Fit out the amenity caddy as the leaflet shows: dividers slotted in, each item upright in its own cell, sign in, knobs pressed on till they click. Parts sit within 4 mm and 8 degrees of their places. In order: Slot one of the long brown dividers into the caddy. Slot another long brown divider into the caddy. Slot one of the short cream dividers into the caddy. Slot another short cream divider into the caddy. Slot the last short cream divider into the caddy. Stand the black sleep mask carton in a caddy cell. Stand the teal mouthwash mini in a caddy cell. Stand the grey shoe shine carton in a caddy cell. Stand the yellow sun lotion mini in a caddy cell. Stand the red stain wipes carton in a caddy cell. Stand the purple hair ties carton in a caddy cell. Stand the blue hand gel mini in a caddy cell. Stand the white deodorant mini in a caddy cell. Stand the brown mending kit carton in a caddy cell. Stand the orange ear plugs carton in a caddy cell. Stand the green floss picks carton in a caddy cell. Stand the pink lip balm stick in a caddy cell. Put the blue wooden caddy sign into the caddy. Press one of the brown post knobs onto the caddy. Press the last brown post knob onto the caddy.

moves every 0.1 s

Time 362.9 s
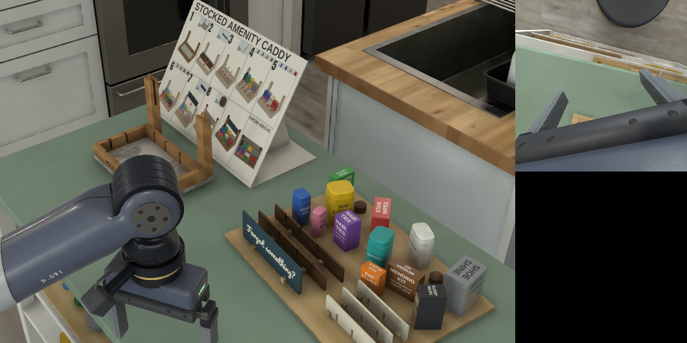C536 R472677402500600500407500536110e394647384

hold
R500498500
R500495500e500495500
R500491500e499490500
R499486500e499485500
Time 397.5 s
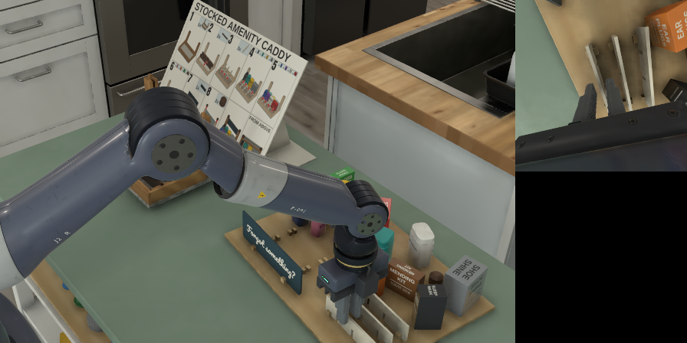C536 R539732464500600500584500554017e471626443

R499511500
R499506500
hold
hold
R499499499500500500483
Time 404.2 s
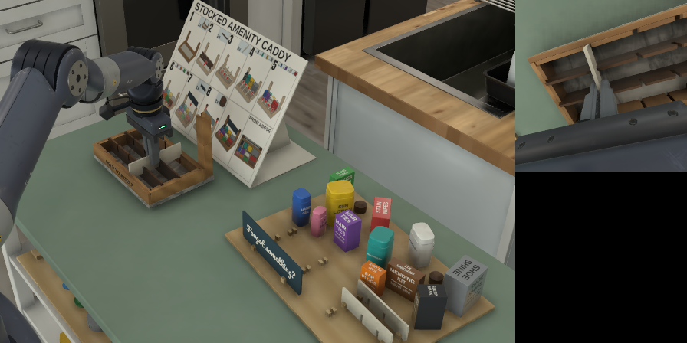C536 R443730576501600501438500578003e420635501

R500503499
R500503499500500501500
R500504499
R500504499
R500504499
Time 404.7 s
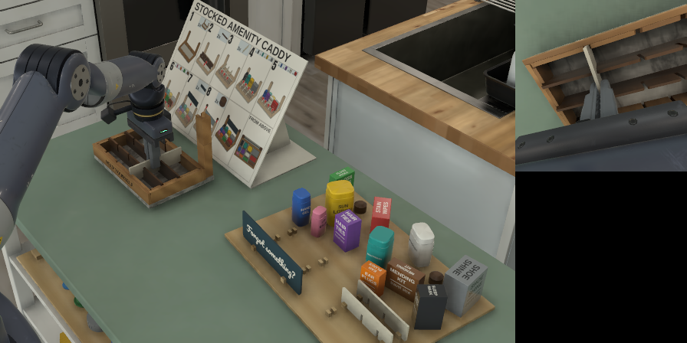C536 R443732576500600500438500578003e420637502

R500504499
R500504499
R500503499
R500503499
hold
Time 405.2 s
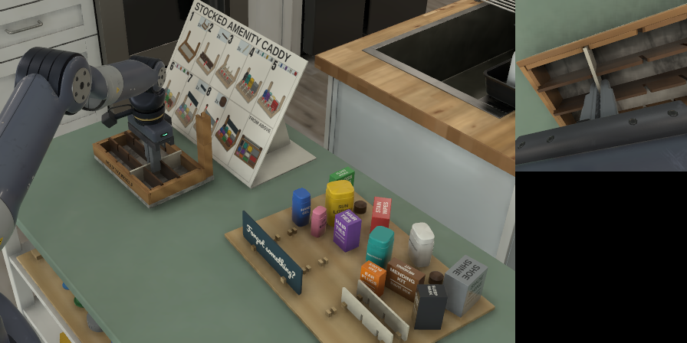C536 R443735576500600500438500578003e420639502

hold
R500500498500500500514
hold
hold
hold
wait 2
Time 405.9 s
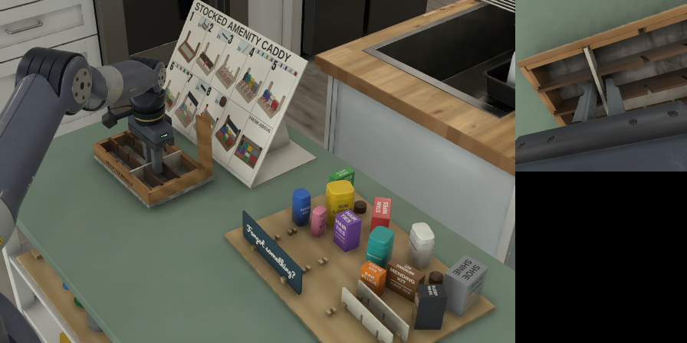C536 R443735576500600500438500578017e420639502

R500495499
R500485499
R500474498
R502468495500501500500
R507466489500504500500
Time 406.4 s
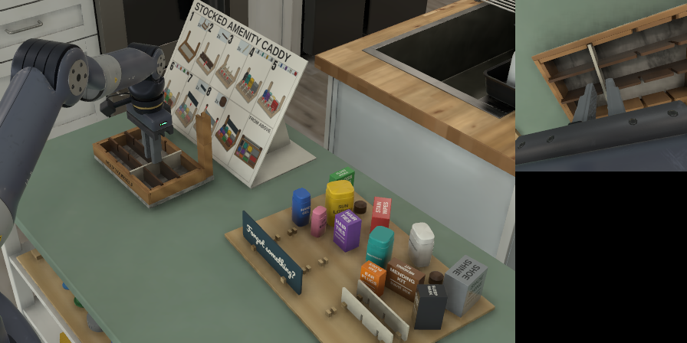C536 R444726575500600500438500578017e420634500

R514470480499507501500
R521476471499510502500
R527482463499513502500
R532489457499516502500
R536495453499518502500
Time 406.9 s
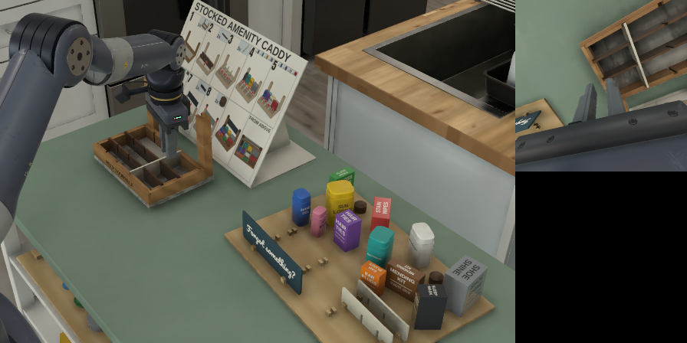C536 R456714559497600499456499590017e426619490

R537499451499518503500
R537500451499518503500
R538500451499519503500
R539500450499520503500
R539501453499519503500
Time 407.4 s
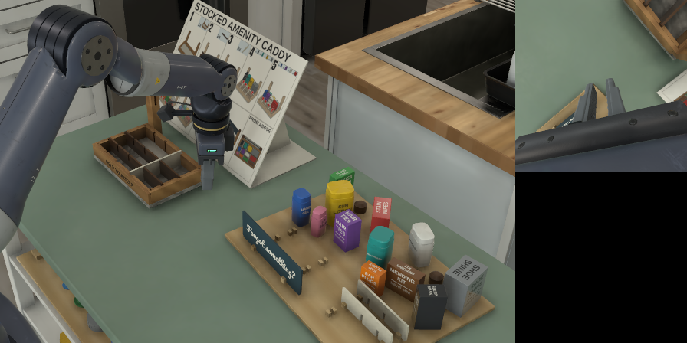C536 R475714535491600500487499599017e438611476

R539501454500519503500
R540501453500520503500
R541501454500520503500
R542502454500520503500
R542503456501520502500
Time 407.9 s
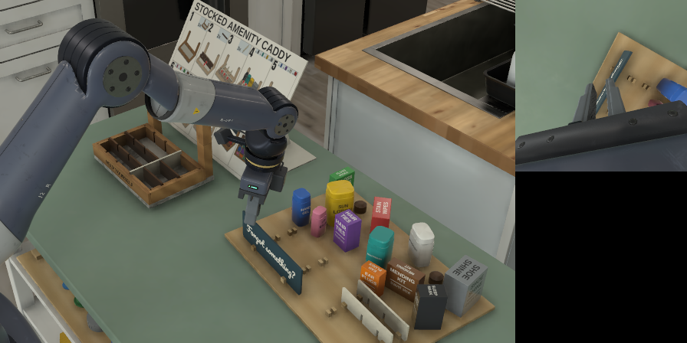C536 R500716508485599505528500596017e451612463

R543503456501520502500
R543503457501519503500
R544504459501519503500
R545505459502520502500
R545506460502520501500
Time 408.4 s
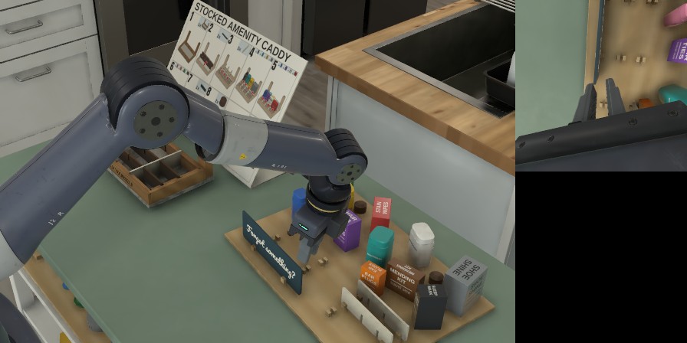C536 R524718485483598513561500579017e465619449

R544506462502518501500
R540507467502516502500
R535508471501514501500
R527509477501511500500
R520509483501508500500
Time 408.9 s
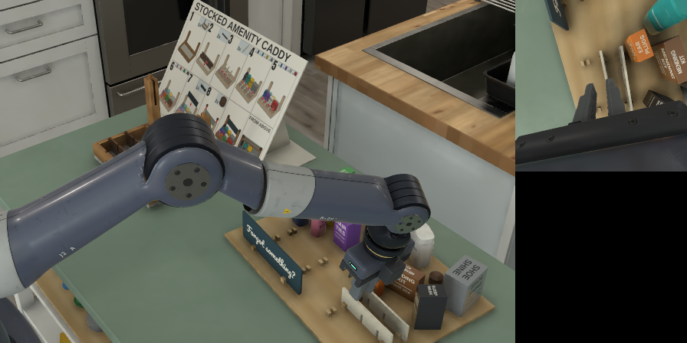C536 R545722468486597521581500558017e476634439

R513509489501506500500
R506505495
hold
hold
hold
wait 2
